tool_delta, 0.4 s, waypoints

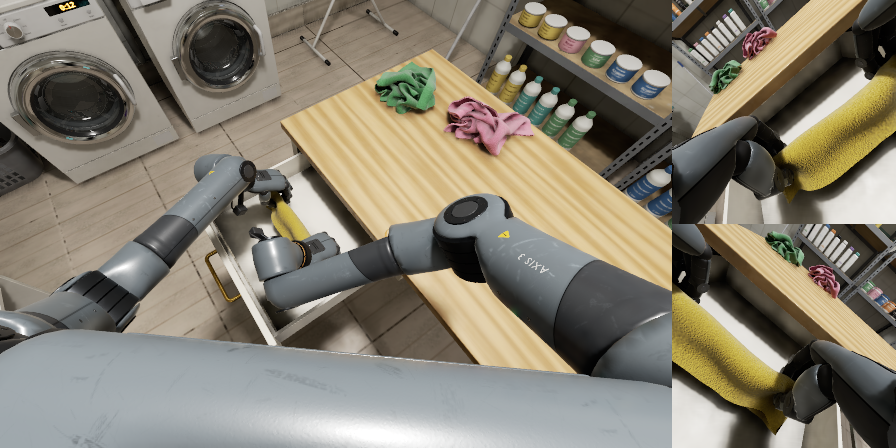R -43 744 300, -1 100 0, 79 0 61, 9, tips 17 37 122, 25 62 124, 6 64 125, -14 58 121. L -159 744 462, 0 100 0, -85 0 -53, 8, tips 16 -38 122, 25 -62 125, 6 -63 125, -13 -57 121. Base. Head 5 62. Camera 1481, 0 88 47, 100 0 0

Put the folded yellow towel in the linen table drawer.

R499500502500500500491t503525489i499484494m500491497r500500499 L500500503500502501492t504477490i498517493m500510496r500501499 B500500500
